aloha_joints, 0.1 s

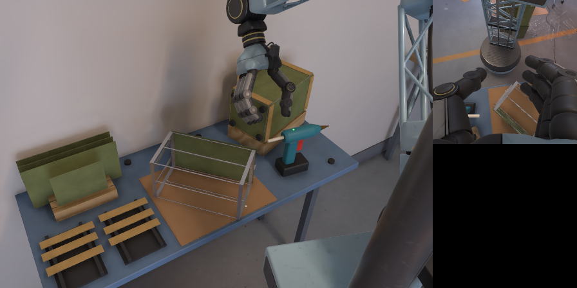R joints 17 39 42 97 -12 95 -69, 540 123 386, -67 -10 -73, -18 98 2, 68, tips 0 -47 176, 30 45 178, 0 44 178, -30 45 178. Torso joints 572. Base. Camera -243 426 986, 74 -16 -65, -19 -98 3
[0.291, 0.673, 0.728, 1.701, -0.203, 1.659, -1.213, 0.45, 0.000, -0.047, 0.176, 0.030, 0.045, 0.178, 0.000, 0.044, 0.178, -0.030, 0.045, 0.178, 0.572, 0.000, 0.000, 0.000]

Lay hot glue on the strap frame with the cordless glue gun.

[0.401, 0.721, 0.686, 1.682, -0.017, 1.747, -1.161, 0.45, 0.000, -0.047, 0.176, 0.030, 0.045, 0.178, 0.000, 0.045, 0.178, -0.030, 0.045, 0.178, 0.572, 0.000, 0.000, 0.000]
